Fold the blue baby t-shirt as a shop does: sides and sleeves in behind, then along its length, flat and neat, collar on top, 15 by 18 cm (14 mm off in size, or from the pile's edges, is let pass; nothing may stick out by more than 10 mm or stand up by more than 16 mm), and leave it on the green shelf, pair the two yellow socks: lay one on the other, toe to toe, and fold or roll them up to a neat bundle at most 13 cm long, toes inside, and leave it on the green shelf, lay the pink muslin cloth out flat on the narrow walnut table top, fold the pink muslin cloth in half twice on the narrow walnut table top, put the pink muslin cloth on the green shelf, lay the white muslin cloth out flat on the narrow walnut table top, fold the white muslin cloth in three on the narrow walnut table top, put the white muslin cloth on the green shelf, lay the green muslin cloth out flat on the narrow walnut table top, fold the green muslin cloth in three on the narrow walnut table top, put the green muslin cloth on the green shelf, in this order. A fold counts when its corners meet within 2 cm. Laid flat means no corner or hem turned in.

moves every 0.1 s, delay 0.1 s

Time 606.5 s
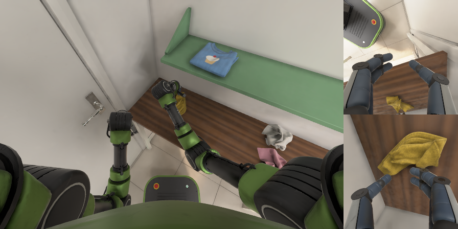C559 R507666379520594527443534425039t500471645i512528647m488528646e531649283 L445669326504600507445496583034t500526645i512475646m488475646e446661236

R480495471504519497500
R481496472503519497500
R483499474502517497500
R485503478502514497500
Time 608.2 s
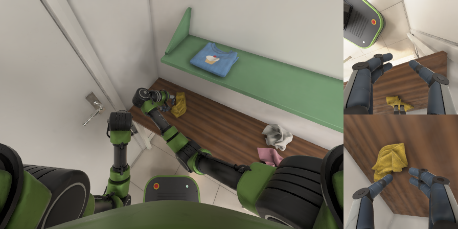C559 R498665366531593520421536450036t500473645i512526646m488526646e522642282 L445665326504600507445496583034t500526645i512475646m488475646e445657236

R514509504495507509500
R514513504494508511500
R514515504493509512500
R512516504494508512500
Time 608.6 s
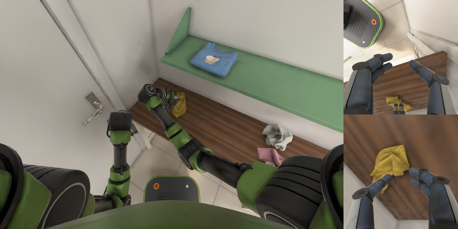C559 R502669367523597512415526455036t500473646i512526646m488527646e524641285 L444665326504600507445496583034t500526645i512475646m488475646e445657236

R510516503494507511500
R507514502495505510500
R505512501496504508500
R504509501498503506500
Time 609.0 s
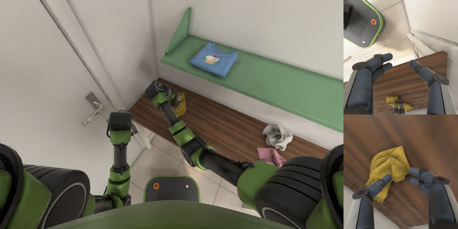C559 R504678368512599505410513459036t500473646i512526646m488527646e528645287 L445669326504600507445496583034t500526645i512475646m488475646e446661235

R503507500498502505500
R502504500499501503500
hold
hold
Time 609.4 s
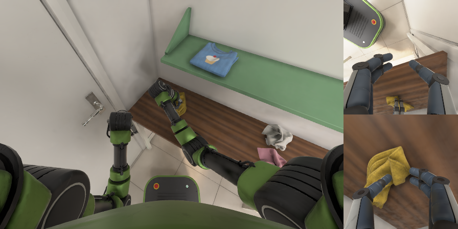C559 R505680368508600503408509461036t500473646i512526646m488527646e529645288 L445669326504600507445496583034t500526645i512475646m488475646e446661236

hold
R502499500t500505500i500496500m500496500
R503499500t500506499i500495500
R504499501m500495500
R505499501t500506500i500495500m500496500
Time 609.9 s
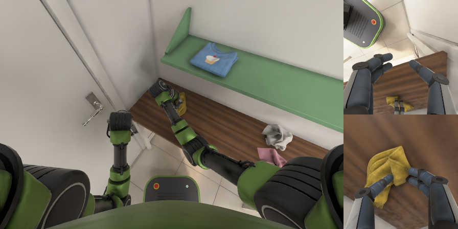C559 R506680368508600503408509461028t500478645i512522646m488523646e529645288 L445669326504600507445496583034t500526645i512475646m488475646e446661236

R505499501i500495500m500496500
R505499501t500504500i500495500m500496500
R505499501t500505500i500495500m500496500
R505499501t500505500i500495500m500496500
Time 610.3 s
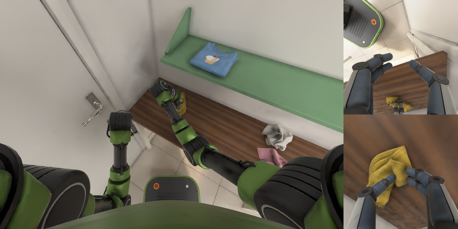C559 R507680369508600504408509461018t500482645i512517647m488519646e530645288 L445669326504600507445496583034t500526645i512475646m488475646e446661236

R505499501t500505500i500495500m500496500
R505499501t500505500i500495500m500496500
R505499501t500505500i500495500m500496500
R505499501t500505500i500495500m500496500
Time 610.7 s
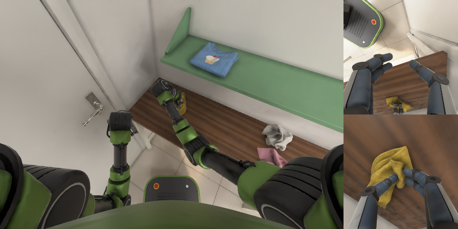C559 R508679369508600503408509461006t500489646i512511647m488514646e530646288 L445669326504600507445496583034t500526645i512475646m488475646e446661236

R504499500t500505500i500495500m500495500
Rt500505500i500495500m500495500
Rt500505500i500494500m500495500
Rt500506499i500493499m500495500
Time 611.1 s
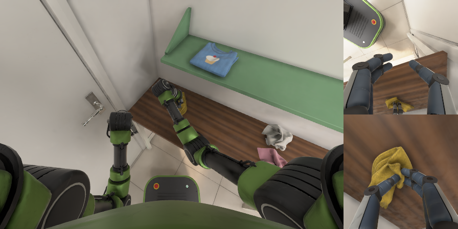C559 R509679370508600503408509461000t500492647i512508648m488510647e531646288 L445669326504600507445496583034t500526645i512475646m488475646e446661236

Rt500507499i500492499m500494500
Rt500502498i500492498m500493499
Rt500502498i500496498m500492499
Rt500503498m500491498
Rt500511496i500492496m500493497
Rt500519491i500485493m500488493
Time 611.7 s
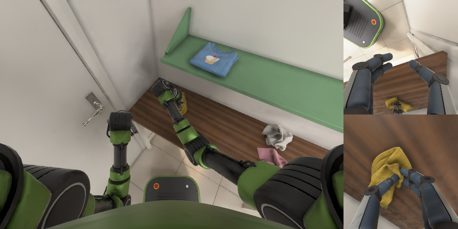C559 R509679370508600503408509461000t500490647i512507648m488507648e531646288 L445669326504600507445496583034t500526645i512475646m488475646e446661236

Rt500527486i500479490m500482490
Rt500527484i500478489m500480489
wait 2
Rt500526485
hold
R501498500500499501500
R501497500499497502500
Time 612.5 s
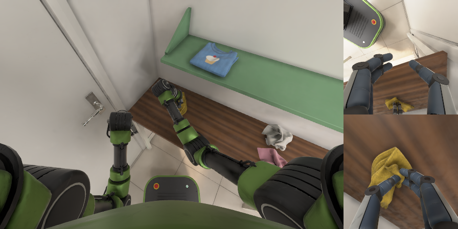C559 R509679370508600503408509461000t500493646i512506647m488507647e531646288 L445669326504600507445496583034t500526645i512475646m488475646e446661236

R502496500498495504500
R503495500497493505500
R504495500497491507500
R504494501496489508500
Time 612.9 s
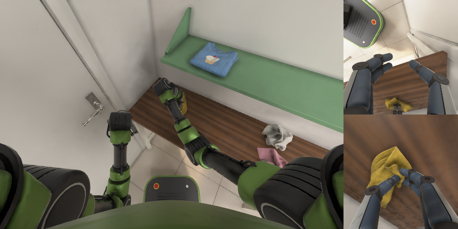C559 R509674370504600502411504456000t500493646i512506647m488507647e532642288 L444665326504600507445496583034t500526645i512475646m488475646e445657235

R504494501495487510500
R504494502493486510500
R505495502492485511500
R505496503491485511500
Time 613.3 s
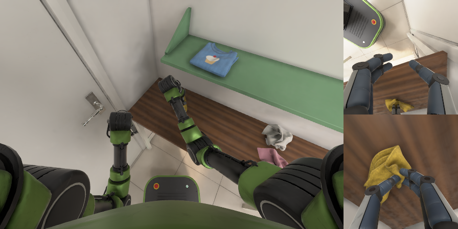C559 R510677370494600495418492444000t500493646i512506647m488507647e535646289 L445669326504600507445496583034t500526645i512475646m488475646e446661236

R506497503490486512500
R505497503490486511500
R505497503491487510500
R504498502492489509500
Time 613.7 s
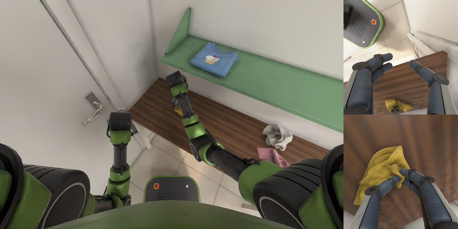C559 R511676371484597483429476434000t500493646i512506647m488507647e538645293 L445669326504600507445496583034t500526645i512475646m488475646e446661235

R504498502494490508500
R503499502495492507500
R502498501496494505500
R502499500
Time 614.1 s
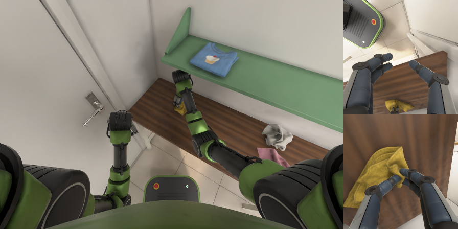C559 R512676372478594474439466428000t500493646i512506648m488507647e540643296 L445669326504600507445496583034t500526645i512475646m488475646e446661235

R501500500498498502500
R501500499
hold
hold
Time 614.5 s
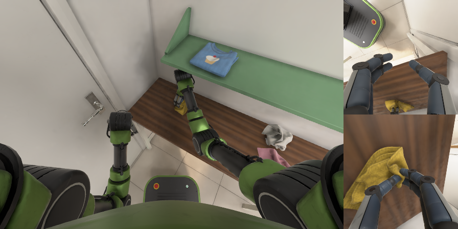C559 R512676372476593471442462428000t500493646i512506648m488507647e540643297 L445669326504600507445496583034t500526645i512475646m488475646e446661235

R501500501504498498500
R501500502507496495500t500518489i500485492m500486492
R501501503510496492500t500500496i500502497m500502497
R502500502511498491500t500484499i500516499m500515499
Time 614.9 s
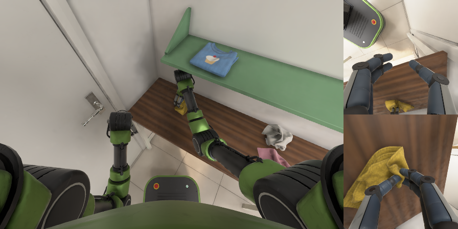C559 R513676373480594474443467425000t500493646i512506647m488507647e539644295 L445669326504600507445496583034t500526645i512475646m488475646e446661235

R503500503512499491500t500481500i500519499m500518500
R503499503512500491500t500480502i500520501m500518501
R503500503513500491500t500490501i500510501m500509501
R503499503513500490500t500497500i500503500m500503500
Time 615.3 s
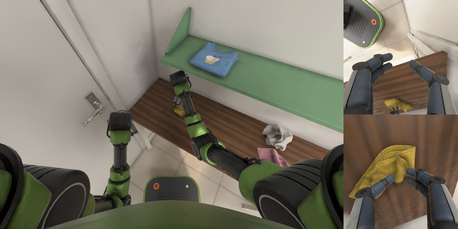C559 R514676374491599488441485421035t500473645i512526647m488525647e538646291 L445669326504600507445496583034t500526645i512475646m488475646e446661235

R503499503512500491500t500501500
R503499504511500491500i500499500
R503498504510500493500
R503498503509500494500
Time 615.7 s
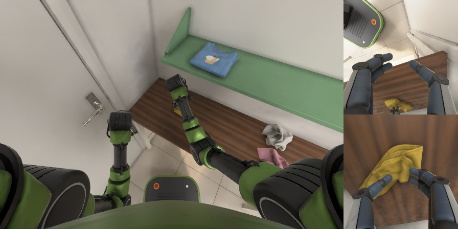C559 R515676376501600501440501420035t500474645i512525647m488525647e537648287 L445669326504600507445496583034t500526645i512475646m488475646e446661236

R503499502506500496500
hold
hold
hold
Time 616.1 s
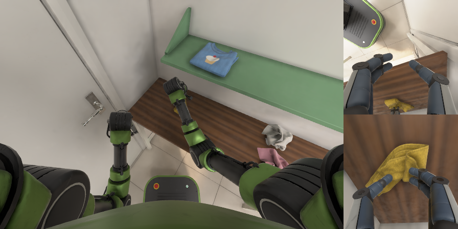C559 R516676377504600506440507420034t500474645i512525647m488525647e537649285 L445669326504600507445496583034t500526645i512475646m488475646e446661236

R500499499
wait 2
R501499500501500499500
R501500501502499499500
R502500502504499498500
R503500504505498497500
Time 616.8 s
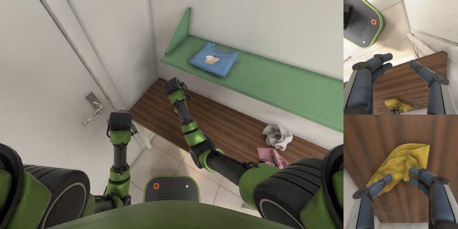C559 R516676377505600507441508420034t500474645i512525647m488525647e537649285 L445669326504600507445496583034t500526645i512475646m488475646e446661236

R504500506507497495500
R505500508508497495500
R506500509508496495500
R507499511508496495500
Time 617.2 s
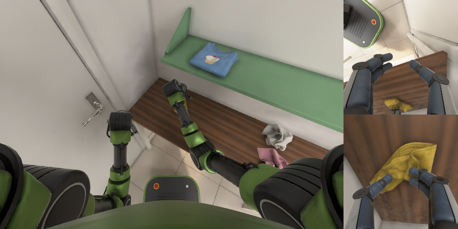C559 R517676380509599514444517419034t500474645i512525647m488525647e537650283 L445669326504600507445496583034t500526645i512475646m488475646e446661236

R509499512
R509500513504498498500
R509500513502498499500
R508499513501497500500
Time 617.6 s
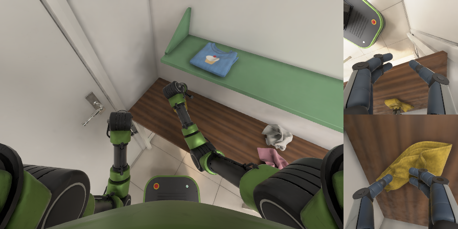C559 R520676384512597520447524419034t500474645i512525647m488525647e538650283 L445669326504600507445496583034t500526645i512475646m488475646e446661236

R506496512500494500500
R503492512499491501500
R501490512498489501500
R499489513497488501500
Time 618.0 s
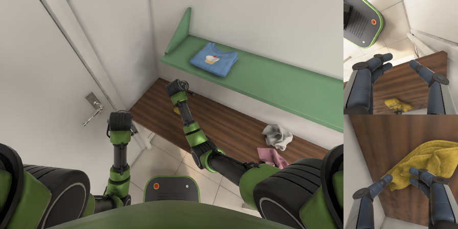C559 R521675388511597520452523415034t500474645i512525647m488525647e539649286 L445669326504600507445496583034t500526645i512475646m488475646e446661235

R498492513497487501500
R498495514496486501500
R498498513495485501500
R497499513494485502500
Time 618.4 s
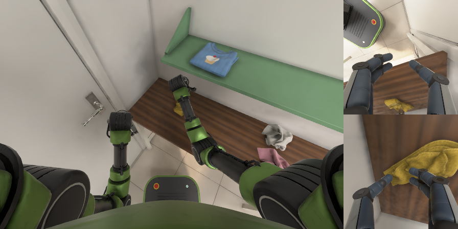C559 R520673393507598518465519408034t500474645i512525647m488525647e539647290 L445669326504600507445496583034t500526645i512475646m488475646e446661235

R497499513494485502500
R498500512495487502500
R498500510496488502500
R498500508497491501500
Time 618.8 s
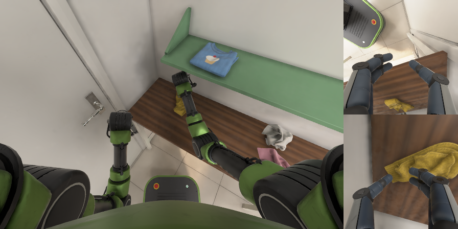C559 R519673397503599512480512403034t500474645i512525647m488525647e540644295 L445669326504600507445496583034t500526645i512475646m488475646e446661235

R498500506497493501500
R498500504498495501500
R499500502
hold
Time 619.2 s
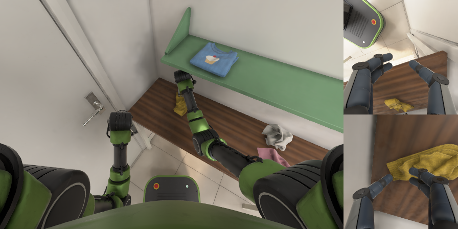C559 R518674399501600509487509401034t500474645i512525647m488525647e540643297 L445669326504600507445496583034t500526645i512475646m488475646e446661235

hold
hold
R501500499i500499500m500499500
R502502500499499500500
R503505500497499500500
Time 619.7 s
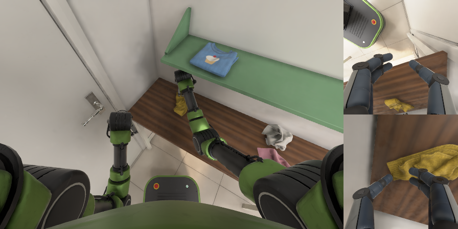C559 R519674399501600508488508401034t500474645i512525647m488525647e540643297 L445669326504600507445496583034t500526645i512475646m488475646e446661235

R503507500495498500500
R504510501493497501500
R504513501492497501500
R504515501492497501500
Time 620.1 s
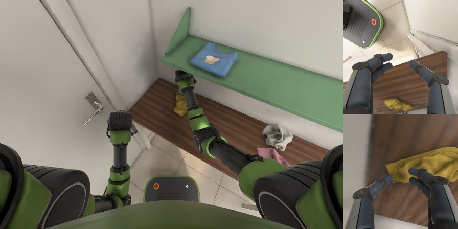C559 R520677399500600502491502400033t500474645i512524647m488525647e541641300 L445669326504600507445496583034t500526645i512475646m488475646e446661235

R502515500494497501500
R501513499496498501500
R501512499
R501509499499500500500
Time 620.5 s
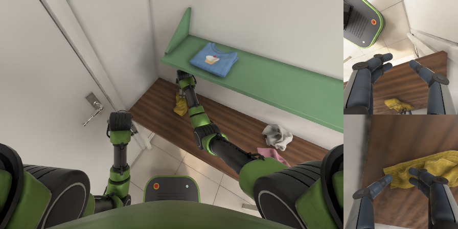C559 R520682399500600496493496400033t500474645i512524647m488525647e541639301 L445669326504600507445496583034t500526645i512475646m488475646e446661235

R501506499
R500503499
hold
hold
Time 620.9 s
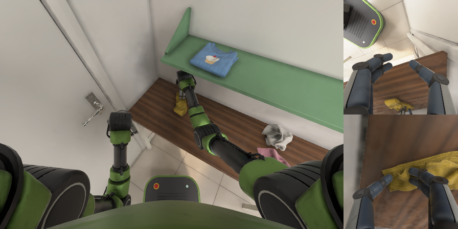C559 R520683399500600496493496400033t500474645i512524647m488525646e541639302 L445669326504600507445496583034t500526645i512475646m488475646e446661235

R500500498t500504500i500496500m500496500
R500500496t500505500i500495500m500495500
R500500495i500495500
R500500494499500500500t500505500i500495500m500495500
R500500494t500505500i500495500m500495500
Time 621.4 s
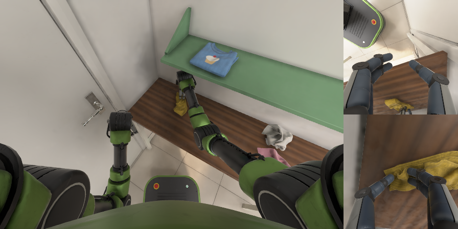C559 R520683399500600496493496400025t500478645i512520647m488520646e541640301 L445669326504600507445496583034t500526645i512475646m488475646e446661235

R500500495498500500500t500505500i500495500m500495500
R500500495t500505500i500495500m500496500
R500500495t500505500i500495500m500496500
R500500495498500500500t500505500i500495500m500496500
